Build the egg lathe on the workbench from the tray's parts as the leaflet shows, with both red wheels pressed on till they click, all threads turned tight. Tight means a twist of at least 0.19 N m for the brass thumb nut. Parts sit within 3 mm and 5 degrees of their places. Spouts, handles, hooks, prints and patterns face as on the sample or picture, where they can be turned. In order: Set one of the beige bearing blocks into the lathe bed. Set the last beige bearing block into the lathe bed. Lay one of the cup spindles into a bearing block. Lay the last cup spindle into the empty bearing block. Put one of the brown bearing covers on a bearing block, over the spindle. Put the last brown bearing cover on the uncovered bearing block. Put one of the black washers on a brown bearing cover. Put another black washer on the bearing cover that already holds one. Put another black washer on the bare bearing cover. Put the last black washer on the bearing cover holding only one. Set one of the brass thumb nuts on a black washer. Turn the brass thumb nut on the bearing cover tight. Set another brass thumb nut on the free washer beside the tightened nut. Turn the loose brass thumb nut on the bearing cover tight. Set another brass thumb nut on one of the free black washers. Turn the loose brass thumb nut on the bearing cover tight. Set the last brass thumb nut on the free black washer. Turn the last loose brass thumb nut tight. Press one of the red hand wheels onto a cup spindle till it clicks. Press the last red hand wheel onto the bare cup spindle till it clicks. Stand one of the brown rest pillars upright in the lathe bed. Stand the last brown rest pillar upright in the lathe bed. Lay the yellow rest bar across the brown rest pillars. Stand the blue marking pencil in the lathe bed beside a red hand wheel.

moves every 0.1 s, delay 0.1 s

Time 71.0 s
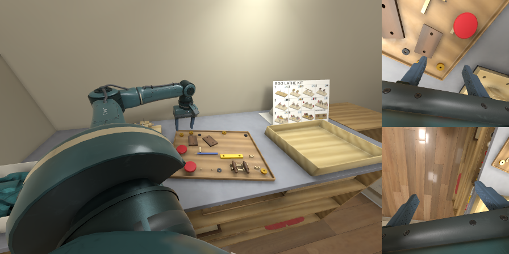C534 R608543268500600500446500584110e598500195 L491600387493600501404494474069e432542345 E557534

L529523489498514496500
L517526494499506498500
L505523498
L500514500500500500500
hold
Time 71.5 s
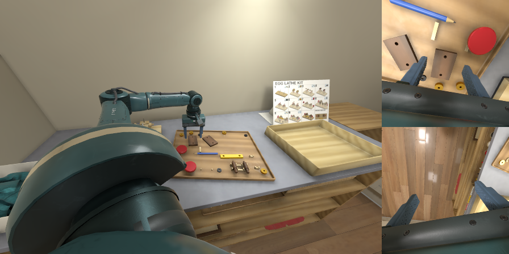C535 R608543268500600500446500584110e598500194 L501611383499600499400499493069e437545347 E557534

hold
hold
L499506500
L500513500
L500518500
L500519500
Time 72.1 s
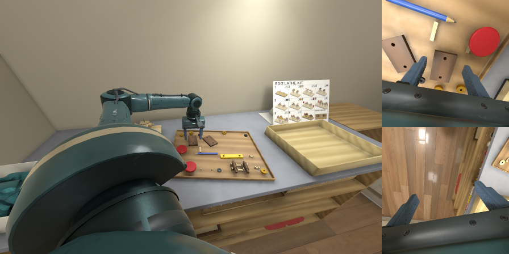C534 R608543268500600500446500584110e598500195 L501614383499600499400498493069e438545348 E557534

L500517500
L500513500
L500509500501500500500
L500506500
hold
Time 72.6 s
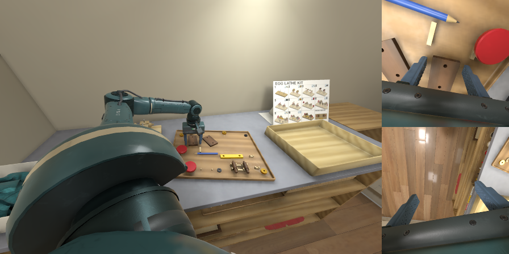C535 R608543268500600500446500584110e598500194 L501622383499600499400498493069e439547348 E557534

hold
L500499500500500500460
L500499500500500500460
L500500500500500500460
L500500501500500500460
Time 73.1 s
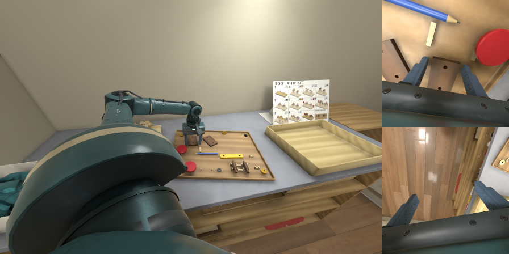C535 R608543268500600500446500584110e598500194 L501622383499600500400498493061e439547348 E557534

L500500500500500500460
L500500500500500500490
L500499500500500500490
L500496500500500500490
L500492500
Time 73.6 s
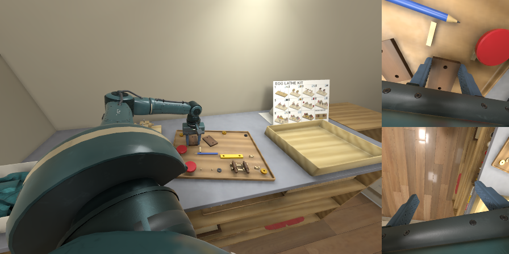C535 R608543268500600500446500584110e598500194 L501622383498600500400498493051e439547348 E557534

L500485500
L500480500
L500480500
L500483500
L500490500
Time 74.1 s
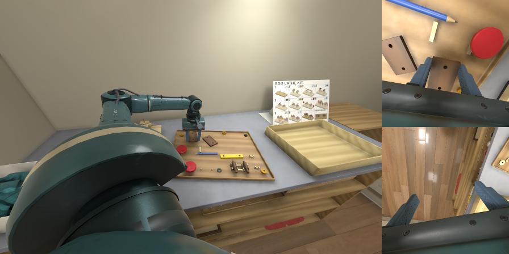C534 R608543268500600500446500584110e598500195 L501614383499600500400499493051e438545348 E557534

hold
hold
hold
L499488500
L496476500
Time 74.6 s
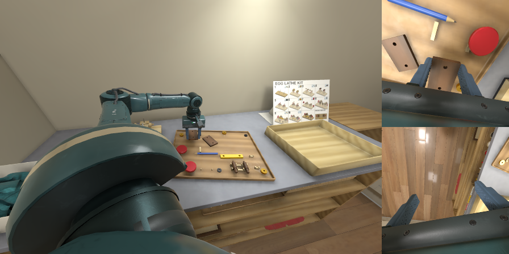C535 R608543268500600500446500584110e598500194 L501611383498600500400498493051e437545347 E557534

L481471502
L464473503
L449478504500499500500
L442483504499498500500
L439487504499497500500e467489472
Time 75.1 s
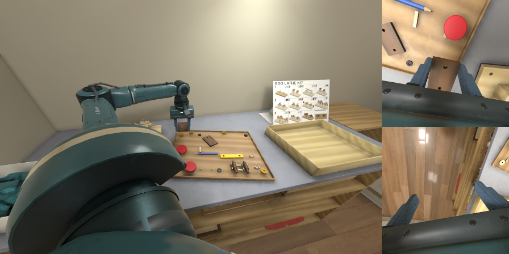C535 R608543268500600500446500584110e598500194 L484598385499600500400499492051e427540341 E557534

L438488505500497500500
L438489505500498500500
L438490505500498501500
L438491505500497501500
L437491505500497501500
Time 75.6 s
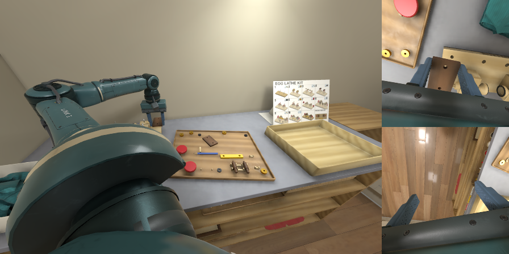C535 R608543268500600500446500584110e598500194 L452592387499600499401499488051e412534326 E557534

L438492505500497500500e487498480
L438492505e490500484
L438493505500498501500e493500488
L437494505500497501500
L439496505
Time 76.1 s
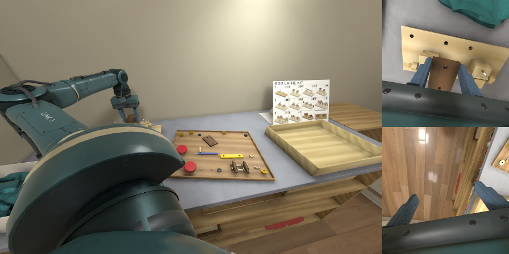C535 R608543268500600500446500584110e598500194 L418587389500600499401499483051e406533317 E557534

L439499505500499501500
L448506505500499501500
L460514504
L478520503
L493521501
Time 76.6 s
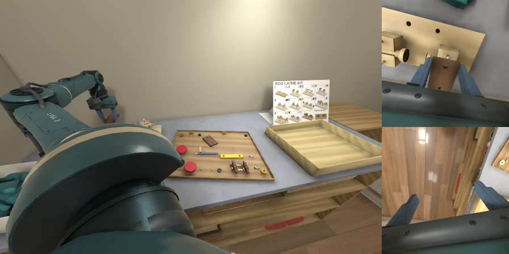C535 R608543268500600500446500584110e598500194 L392590391500600499402499481051e407534318 E557534

L500514500
hold
hold
hold
L500501501499500501500
L501502500496500503500
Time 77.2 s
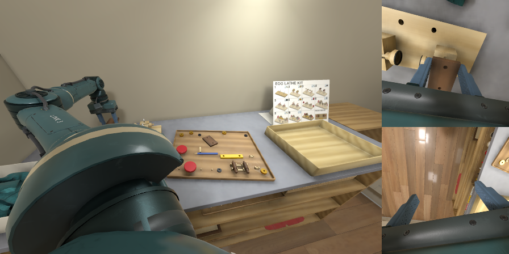C535 R608543268500600500446500584110e598500194 L391595391499600499402499481051e407536319 E557534

L501503500495500503500
L500504500
L499505500
L500506501
L501506501
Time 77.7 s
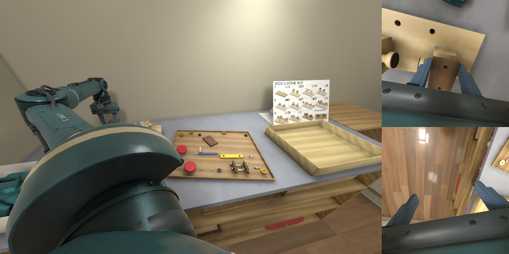C534 R608543268500600500446500584110e598500195 L391597392496600494402495481051e409537322 E557534

L501505501
L501505501
L501506501
L501506501
L500506500502500499500
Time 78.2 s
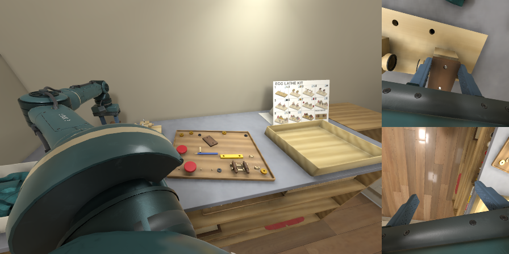C534 R608543268500600500446500584110e598500195 L391600392496600494402495481051e409538322 E557534

L500505500503500498500
L500505500504500497500
L500504500503500498500
L500503500502500499500
L500502500
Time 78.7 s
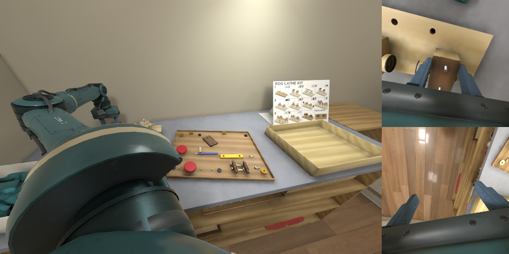C534 R608543268500600500446500584110e598500195 L391603392499600499402499481051e407539320 E557534

hold
hold
L500500500500500500518
L500499500
hold
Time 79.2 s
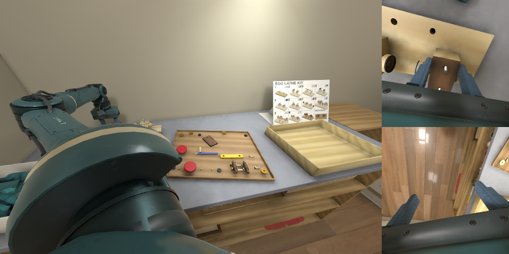C535 R608543268500600500446500584110e598500194 L391603392499600499402499481056e407539319 E557534

hold
L500500500
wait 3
L501488500
L504477499
L519474494500501500500
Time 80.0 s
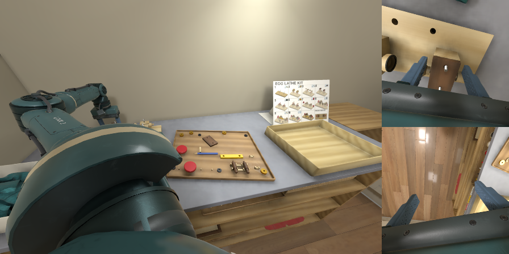C535 R608543268500600500446500584110e598500194 L391601392499600499402499481069e407538319 E557534

L536478489500503500500
L550486486500508500500
L557495484499513500531
L561500483499517499500
L561502484500519499500
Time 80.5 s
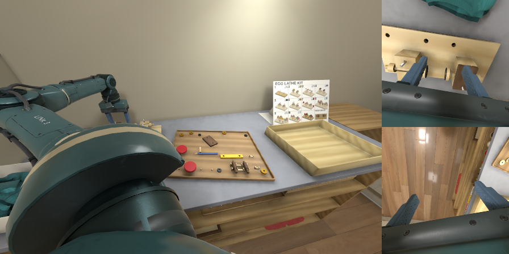C534 R608543268500600500446500584110e598500195 L411592386498600499400498492071e404533312 E557534

L562503485500520499500
L563504486500521500500
L563505489499521500500e509505518
L563504493499521499500e513509525
L562504497499520499500
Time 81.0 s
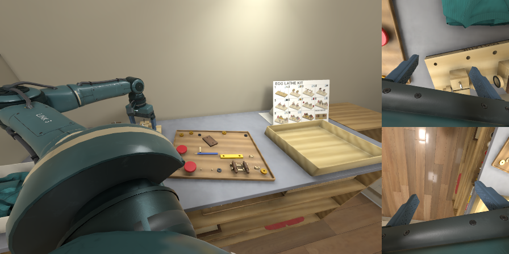C534 R608543268500600500446500584110e598500195 L444594378498600499404498528100e405533316 E557534

L563504499500521499500
L563504502500521500500
L563503505500520500500
L562503508500520499500
L562504511500521499500
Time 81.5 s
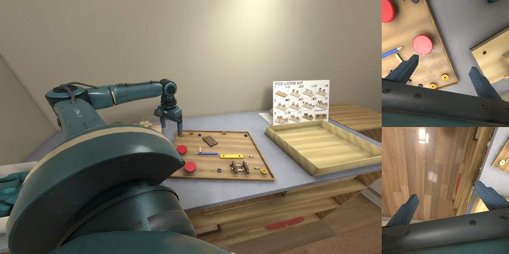C535 R608543268500600500446500584110e598500194 L477596379498600499421499562100e419538334 E557534

L561505513500520500500
L561505514500518500500
L561507515500513500500
L559510514500509499500
L549518511
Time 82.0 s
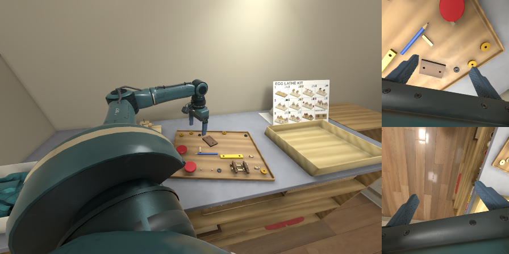C535 R608543268500600500446500584110e598500194 L510599386498600499446500584100e445546351 E557534

L535524509501501500500e534508507
L518526505
L506522502
L500515501
hold
